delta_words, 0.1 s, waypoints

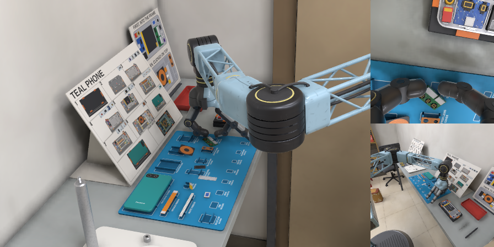R 31 751 1349, 4 100 -1, 98 -4 -22, 15, tips 0 -20 158, 30 122 160, 0 18 160, -30 125 157. Camera 759, -3 46 89, 100 7 0

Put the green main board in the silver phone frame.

R up 4 open 4t500499500i500504496m500501500r500500500
